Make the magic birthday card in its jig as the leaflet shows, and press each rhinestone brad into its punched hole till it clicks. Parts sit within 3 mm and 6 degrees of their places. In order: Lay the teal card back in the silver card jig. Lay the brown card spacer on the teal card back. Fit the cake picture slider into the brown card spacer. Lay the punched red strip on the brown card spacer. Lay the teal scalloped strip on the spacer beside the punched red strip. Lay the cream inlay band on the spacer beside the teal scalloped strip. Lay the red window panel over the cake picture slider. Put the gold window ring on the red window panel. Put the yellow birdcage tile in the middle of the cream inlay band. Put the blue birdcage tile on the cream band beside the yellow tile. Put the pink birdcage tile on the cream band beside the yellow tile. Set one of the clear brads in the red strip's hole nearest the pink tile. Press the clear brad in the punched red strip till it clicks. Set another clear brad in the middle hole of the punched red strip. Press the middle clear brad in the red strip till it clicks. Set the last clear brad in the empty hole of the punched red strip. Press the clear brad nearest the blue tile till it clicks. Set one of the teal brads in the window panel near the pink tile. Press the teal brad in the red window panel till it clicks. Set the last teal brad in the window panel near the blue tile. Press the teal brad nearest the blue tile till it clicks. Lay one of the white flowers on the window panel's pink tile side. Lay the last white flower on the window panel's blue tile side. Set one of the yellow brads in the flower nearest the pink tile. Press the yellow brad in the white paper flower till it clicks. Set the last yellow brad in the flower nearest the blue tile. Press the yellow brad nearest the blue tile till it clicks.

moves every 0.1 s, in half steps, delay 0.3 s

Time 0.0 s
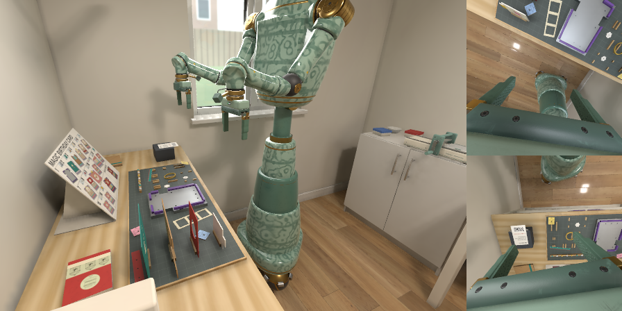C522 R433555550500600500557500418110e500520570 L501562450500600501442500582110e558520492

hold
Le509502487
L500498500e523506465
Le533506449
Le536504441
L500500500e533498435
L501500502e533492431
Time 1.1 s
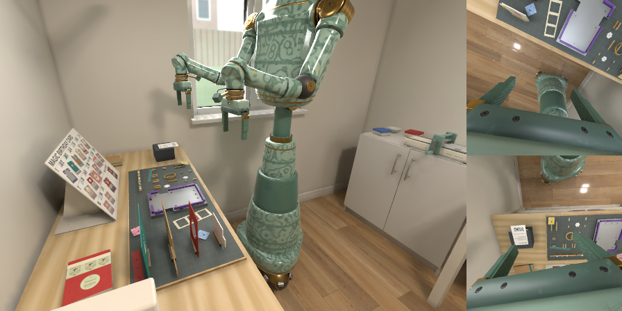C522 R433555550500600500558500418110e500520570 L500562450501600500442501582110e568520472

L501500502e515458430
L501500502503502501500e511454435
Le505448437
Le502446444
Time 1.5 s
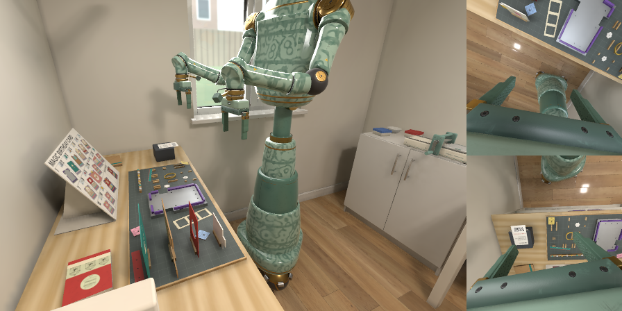C522 R433555550500600500558500418110e500520570 L501562450501600499442501582110e572515461

Le498444450
L501498502e493442454
Le490440461
Le483440466
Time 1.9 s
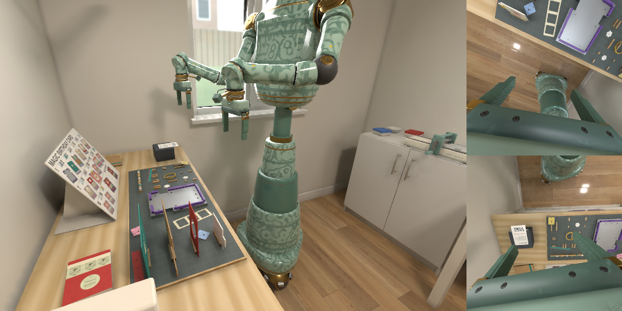C522 R433555550500600500558500418110e500520570 L500562450500600500443500582110e573505448

L500498500502500499500e483440470
L506490499e492450475
L516472497e509462478
L529450495
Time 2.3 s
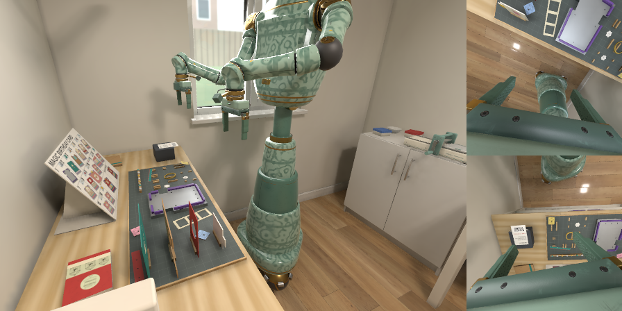C522 R433555550500600500558500418110e500520570 L500562450500600500443500582110e571492440

L543428493
L551412491
L553408490
L553408490
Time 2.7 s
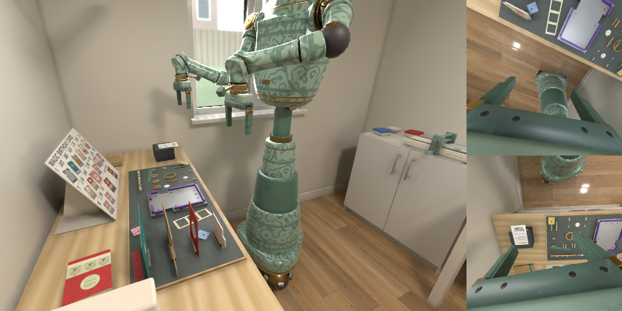C522 R433555550500600500558500418110e500520570 L504555449500600500443500582110e572483435

L553408490
L553408490
L553408490
L553408490
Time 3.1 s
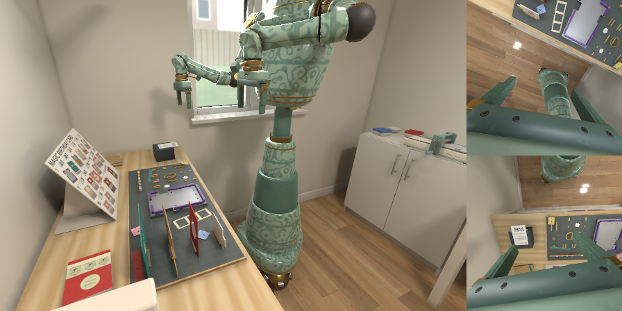C522 R433555550500600500558500418110e500520570 L516536447500600500443500582110e584473428

L553408490
L552408488
L550408489
L551408491
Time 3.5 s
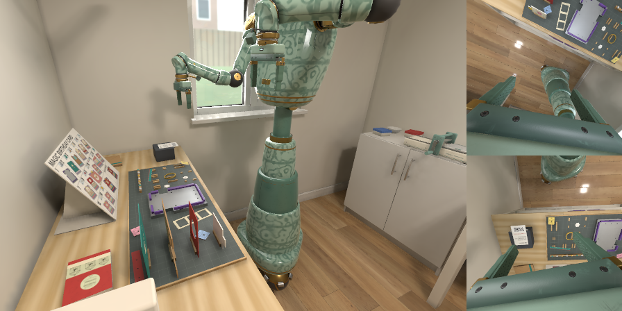C522 R433555550500600500558500418110e500520570 L527517445500600501443499582110e595462425

L553408490
L547418491
L536438492
L522462494
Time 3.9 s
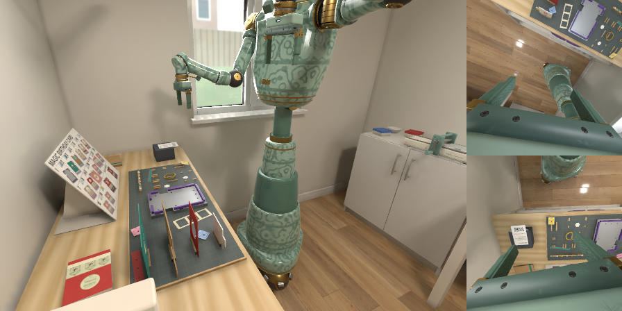C522 R433555550500600500558500418110e500520570 L537498443500600501443499582110e606453425

L508482498
hold
hold
hold
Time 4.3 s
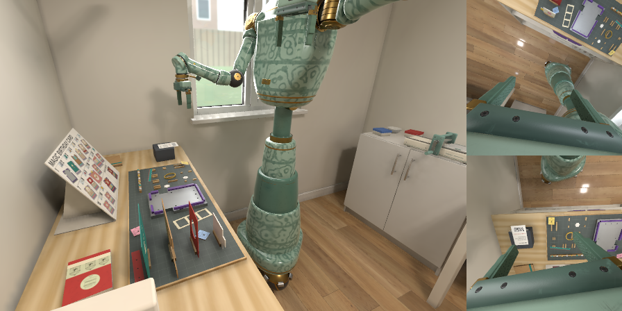C522 R433555550500600500558500418110e500520570 L544487441500600501443499582110e613448426

hold
R497496499503496501500
R495492498507490505500
R490484498512482507500
R486478498518474509500
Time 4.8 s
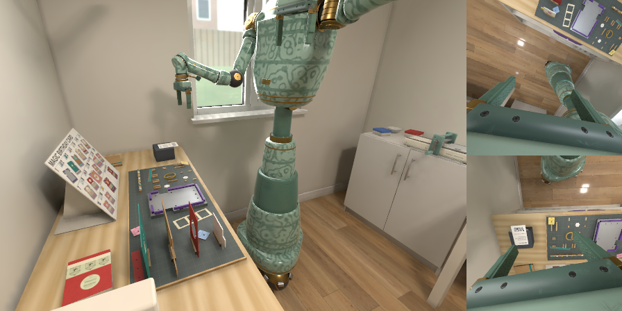C522 R433555550500600500558500418110e500520570 L544486441500600501443500582110e613447426

R480468496524466513500
R475458494530460517500
R470446492537454517500
R466434490544448518500
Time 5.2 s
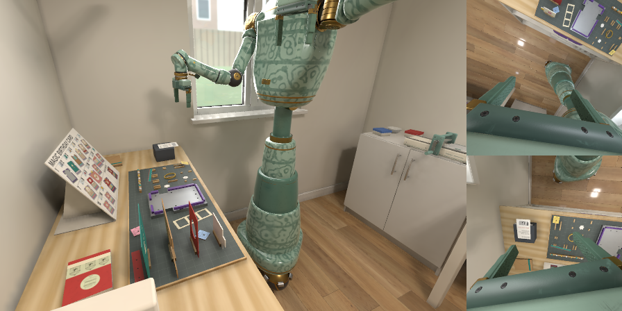C522 R431551549493599510569512429110e499519570 L544486441500600501443500582110e613447426

R464420486552444521500
R466404481560442522500e487484482
R469384477569442522500e483482484
R473362475578446524500e481480485
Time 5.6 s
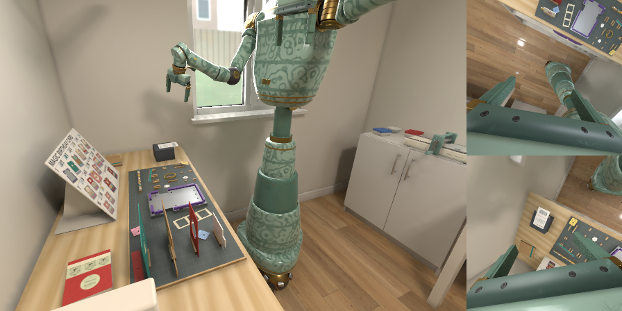C522 R424539548473591532585538464110e497516567 L544486441500600501443500582110e613447426

R478336477589454528500e477476484
R486310489593470533500e469472491
R500290509591490536500e459470498
R521278525586510541500e451466504
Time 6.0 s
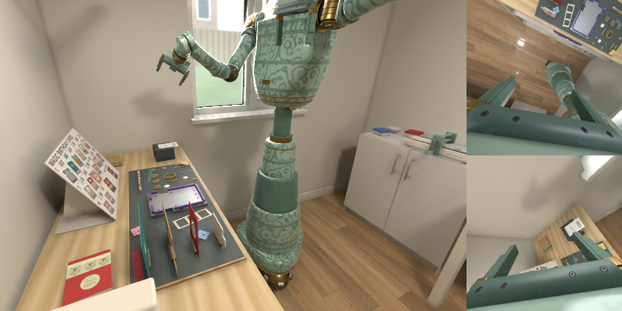C522 R418513543441560554579556524110e494513563 L544486441500600501443500582110e613448426

R549274536582530540500e447464510
R580280537575546541500e443458512
R615298531567558541500e443456516
R646324523556570542500e445452520
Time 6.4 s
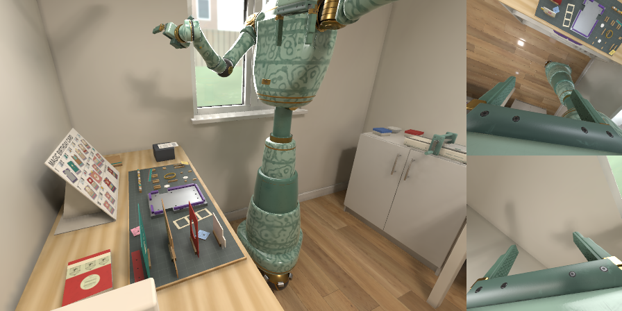C522 R420469545431500573565545561110e486506561 L544486441500600501443500582110e613448426

R669356514544580541500e446450522
R683394502529588542500e447446523
R692438492512592543500e450444524
R688480480495592545500e451440528
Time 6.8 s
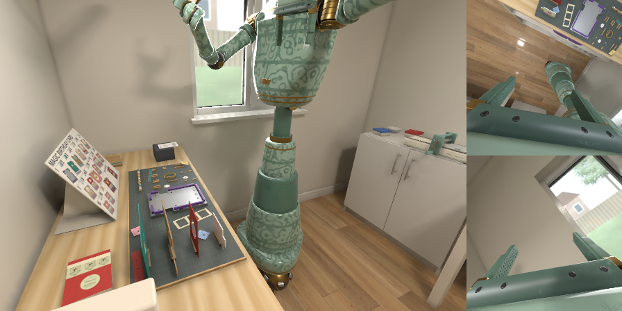C522 R446429550474450583578540548110e475497564 L544486441500600501443500582110e613447426

R673522472480590545500e455442531
R652558464466584550500e458442533
R623588461455574553500e463440533
R588612457445562556500e466440536
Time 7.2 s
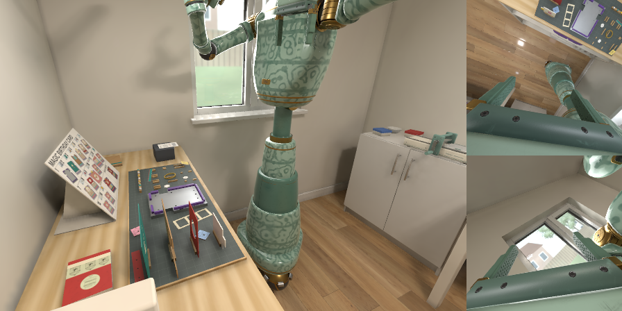C522 R485419548542449575579561498110e465486568 L544486441500600501443500582110e613447426

R552626457438550561500e471442536
R518632458436538564500e474440537
R485632460432524566500e476436538
R456624468429508570500e479428539
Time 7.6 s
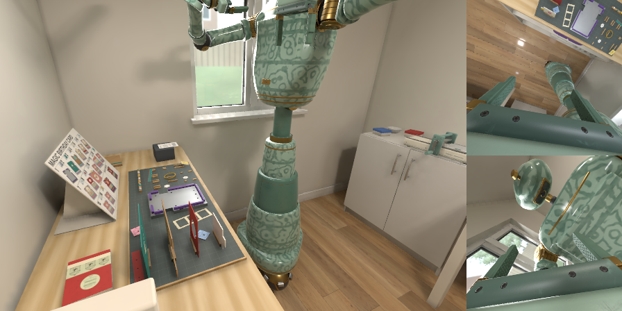C522 R508439539585496552539572443110e457474575 L544486441500600501443500582110e613448426

R434602479430490572500e483416539
R428568488433476568500e489410541
R429538496442466559500e495410540
R434520501451460550500e501414539
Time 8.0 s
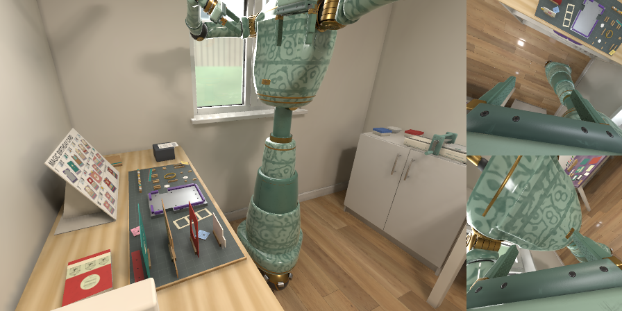C522 R503466532578556528502543410110e452462583 L544486441500600501443500582110e613448426

R436510505462460545500e506422539
R439502507469462542500e509432538
R442496508474464539500e511440537
R449492509479466535500e511452532
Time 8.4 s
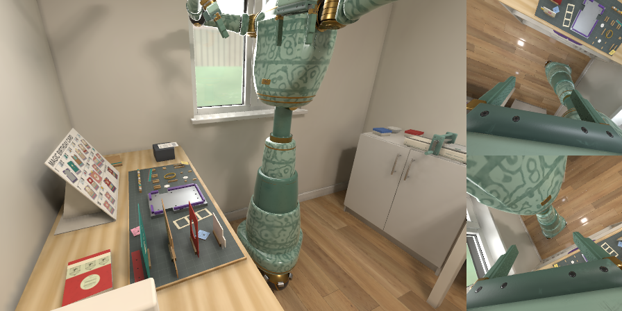C522 R488474531543589514517507402110e451444592 L544486441500600501443500582110e613448426

R455490508485468529500e511458528
R462490509490474525500e512464525
R469490509492478520500e510472522
R474492506494484516500e508480516
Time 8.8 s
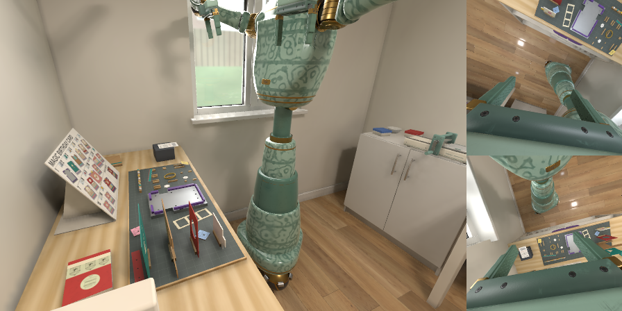C522 R476473532516599505541498409110e453432599 L544486441500600501443500582110e613448426

R482494504496488511500e505486511
R490496503499492507500
hold
hold
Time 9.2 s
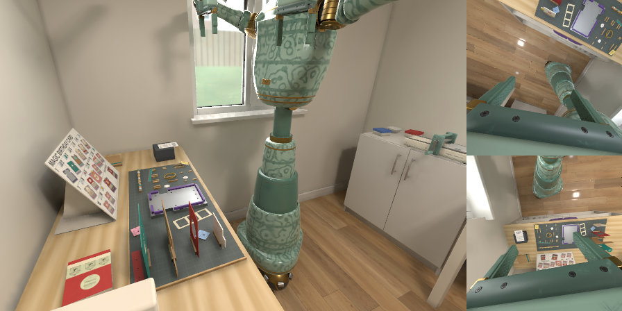C522 R470472534502600501554499416110e455426604 L544486441500600501443500582110e613448426

hold
R501500502 L502500499
R501504502 L500504500
R501512502e501512502 L500512500e500512500
R500520500e501522502 L500520500e500522500
